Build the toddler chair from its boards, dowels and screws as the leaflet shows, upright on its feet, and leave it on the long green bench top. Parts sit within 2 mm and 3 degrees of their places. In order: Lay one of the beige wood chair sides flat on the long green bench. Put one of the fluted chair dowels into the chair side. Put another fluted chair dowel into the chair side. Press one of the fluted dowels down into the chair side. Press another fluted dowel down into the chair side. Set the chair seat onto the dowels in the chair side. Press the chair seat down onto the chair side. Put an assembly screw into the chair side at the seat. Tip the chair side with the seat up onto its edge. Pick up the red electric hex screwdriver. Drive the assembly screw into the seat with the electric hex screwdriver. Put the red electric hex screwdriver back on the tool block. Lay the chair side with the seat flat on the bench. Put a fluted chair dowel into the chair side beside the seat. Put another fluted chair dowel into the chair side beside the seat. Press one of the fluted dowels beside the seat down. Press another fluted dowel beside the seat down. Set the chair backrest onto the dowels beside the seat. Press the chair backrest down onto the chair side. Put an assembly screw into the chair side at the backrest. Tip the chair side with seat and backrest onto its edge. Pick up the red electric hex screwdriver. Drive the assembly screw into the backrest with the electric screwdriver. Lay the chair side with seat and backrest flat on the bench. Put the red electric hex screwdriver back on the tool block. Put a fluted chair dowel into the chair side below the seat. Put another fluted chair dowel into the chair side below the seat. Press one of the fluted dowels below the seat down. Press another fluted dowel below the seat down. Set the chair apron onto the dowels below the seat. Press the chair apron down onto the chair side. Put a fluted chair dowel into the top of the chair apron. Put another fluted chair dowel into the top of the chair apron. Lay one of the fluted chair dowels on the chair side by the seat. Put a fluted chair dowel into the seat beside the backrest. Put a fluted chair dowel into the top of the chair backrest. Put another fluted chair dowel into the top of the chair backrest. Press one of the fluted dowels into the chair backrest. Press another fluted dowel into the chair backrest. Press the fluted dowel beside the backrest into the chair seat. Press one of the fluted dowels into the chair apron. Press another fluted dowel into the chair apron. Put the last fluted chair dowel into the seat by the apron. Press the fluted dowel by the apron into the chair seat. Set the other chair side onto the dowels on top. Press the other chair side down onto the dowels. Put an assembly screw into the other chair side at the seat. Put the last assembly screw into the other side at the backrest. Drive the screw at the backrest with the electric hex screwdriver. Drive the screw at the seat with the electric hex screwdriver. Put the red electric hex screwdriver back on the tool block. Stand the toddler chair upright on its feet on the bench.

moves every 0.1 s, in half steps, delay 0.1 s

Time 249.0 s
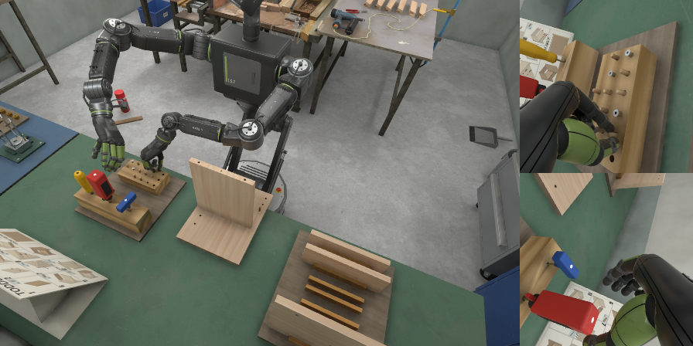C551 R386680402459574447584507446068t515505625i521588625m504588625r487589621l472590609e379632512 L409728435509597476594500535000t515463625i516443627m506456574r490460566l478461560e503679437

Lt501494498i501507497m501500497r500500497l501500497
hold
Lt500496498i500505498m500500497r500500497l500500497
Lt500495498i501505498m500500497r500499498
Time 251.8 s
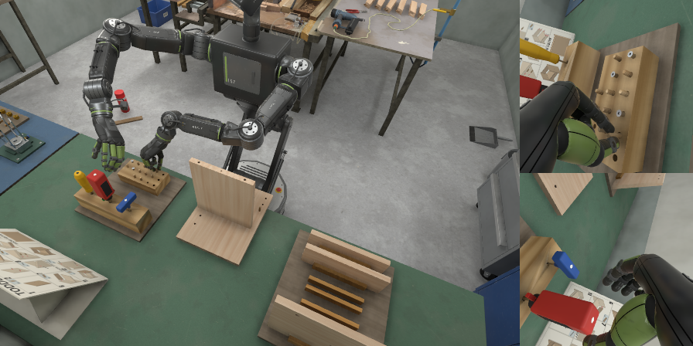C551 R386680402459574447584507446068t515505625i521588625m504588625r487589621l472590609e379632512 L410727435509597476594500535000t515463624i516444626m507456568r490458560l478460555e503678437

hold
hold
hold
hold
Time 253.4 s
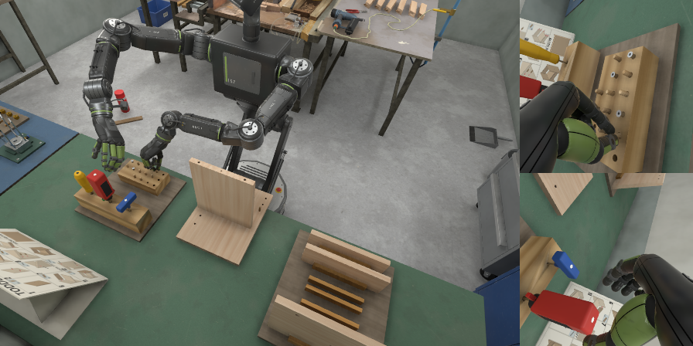C551 R386680402459574447584507446068t515505625i521588625m504588625r487589621l472590609e379632512 L410727435509597476594500535000t515459624i516445626m507456573r490459565l479461559e503678437

L504462500t500498498i501505498m500500498r500500497l500500498
L520456497t500496498i501507498m500500497e514474482
L548462493t500495498i501506498m500500497l500500497e535470467
L576476487t500494498i501507498m500500497r500500497l501500497e563482456
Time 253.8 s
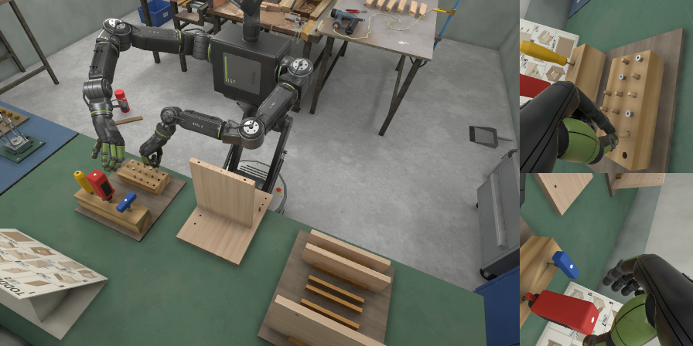C551 R386681402459574447584507446068t515505625i521588625m504588625r487589621l472590609e379632512 L411721435509597476594500535000t515459624i516447625m507456572r490459564l479461558e505675434

L595492482t500493498i501507498m500500497e583498456
L605504480t500492498i501508498m500500497r500500497l501499498e594508460
L607508480t501491497i502509497m500500497r499500497l500500498e597510468
L606510482t500497499i500503499m500500497l500500498e601508474
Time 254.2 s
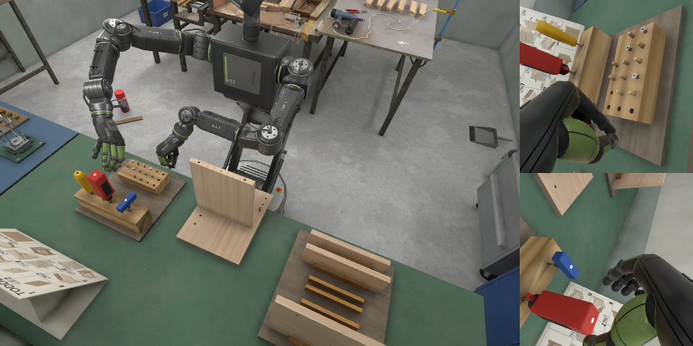C551 R386680402459574447584507446068t515505625i521588625m504588625r487589621l472590609e379632512 L430718431508597475594501535000t515458624i517448625m507456568r491459561l479461555e521673425

L606508482t500496499r500499498l500499499e603506481
L588506486t500497499i500503499m500500499r500499500l500499500e584502489
L544502492m500500501
Lm500500502r500500501l500500501
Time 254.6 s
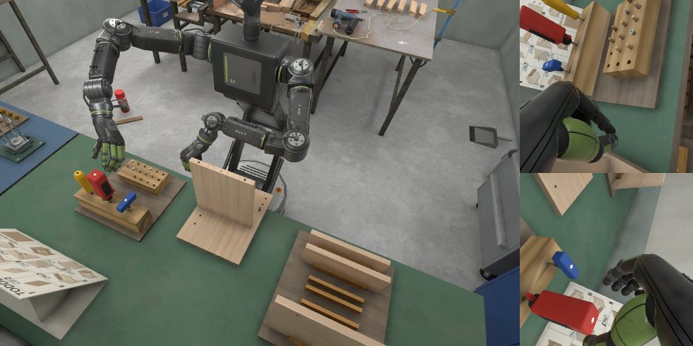C551 R386680402459574447584507446068t515505625i521588625m504588625r487589621l472590609e379632512 L451720427508597475594501535000t515459624i516447625m507456566r490459559l479460553e542674421

L499500502r500500501
hold
Li501503499
hold
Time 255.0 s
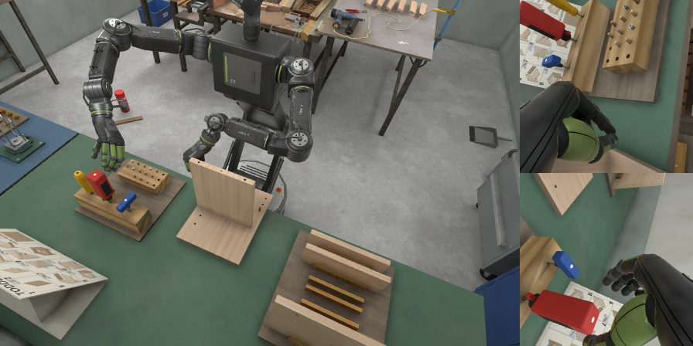C551 R386681402459574447584507446068t515505625i521588625m504588625r487589621l472590609e379632512 L452721427509597476594500535000t515459624i516447625m507456567r490459560l478460554e543674421

L474498507502496501500t500499499i500501499m500500501r500500501l501500501
L434498514501490503500t500504500i499496500m500500504r500500502l501501502
L407498521501490503500t500509500i499491500m500500506l500501504
L401500521502492501500t500509500i499491500m500500502r500500502l500501504
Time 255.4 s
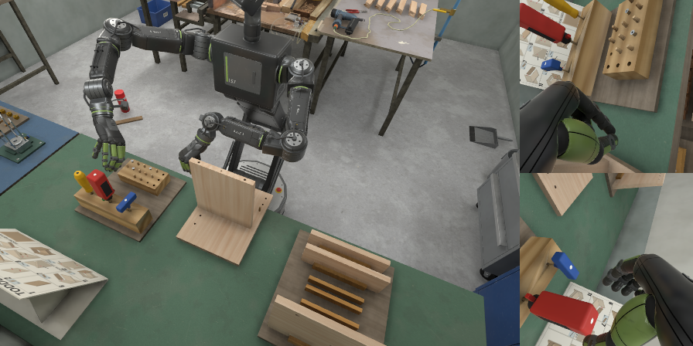C551 R387680402459574447584507446068t515505625i521588625m504588625r487589621l472590609e379632512 L446721428509597477593500538000t515460624i516446625m507456569r490459561l479460555e536675422

L403500521500498500500m500500502r500500502e406498531
L406502520497504501500m500500502r500500502e413492534
L406504518497508501500r500500502e417492540
L409506517497512501500e419494545
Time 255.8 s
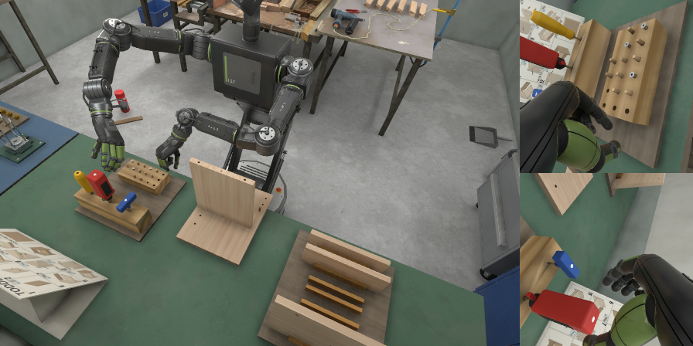C551 R386681402459574447584507446068t515505625i521588625m504588625r487589621l472590609e379632512 L424721433510597477592499540007t515469624i516438625m507456573r490459564l479461559e515675428

L435502513r500501501
L474500505497504501500r500501501
hold
hold
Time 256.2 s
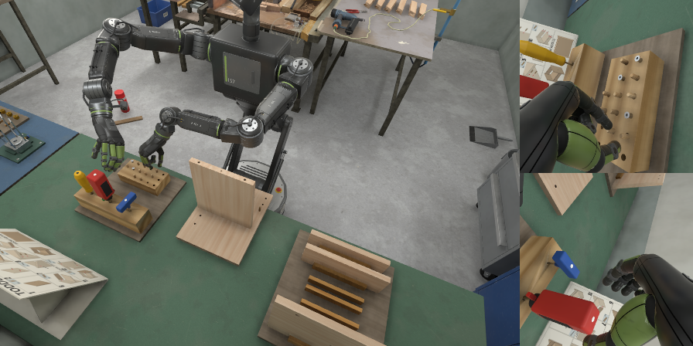C551 R386681402459574447584507446068t515505625i521588625m504588625r487589621l472590609e379632512 L410723435510597476594499535007t515469624i515437625m507456574r490460565l479461559e503674435

hold
L501498503
L501502503
L501512503
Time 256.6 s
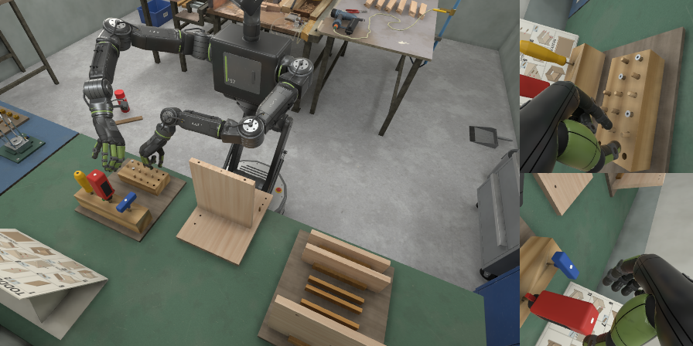C551 R386680402459574447584507446068t515505625i521588625m504588625r487589621l472590609e379632512 L410723435509597476594500535007t515469624i515437625m507456574r490460566l479461559e503674435

L501522503
L501526503
L502520501
L504508501
